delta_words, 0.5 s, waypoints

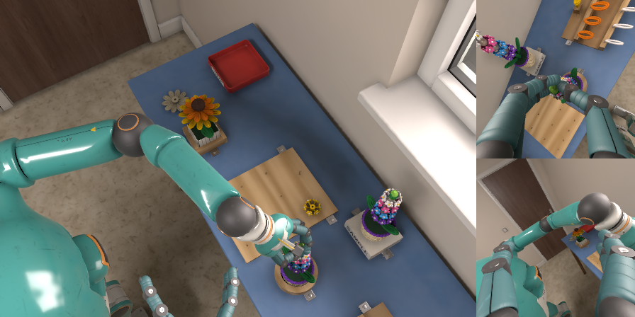R -122 796 196, -22 7 97, 89 43 17, 126, tips 0 -75 146, 12 74 147, -12 74 147. L 81 1004 315, 55 83 1, -55 37 -75, 0, tips 0 10 144, 12 -1 142, -12 -14 147. Base. Camera 2014, -5 88 47, 100 5 0

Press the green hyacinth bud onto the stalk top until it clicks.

R right 0 L down 9 away 1 tipaway 0 close 1t500488494i500502499m500518492 B500500500
